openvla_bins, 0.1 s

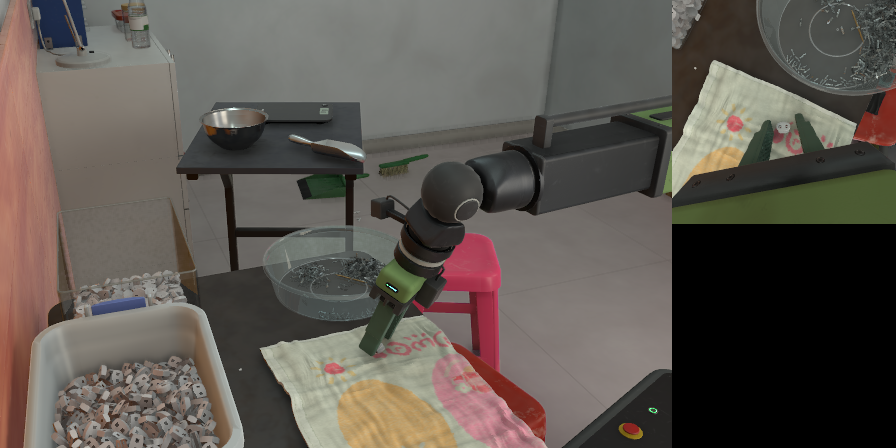R 59 157 996, -31 76 57, 53 -36 77, 36. Camera 593, 0 -90 -43

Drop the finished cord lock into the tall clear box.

128 128 128 128 129 126 84
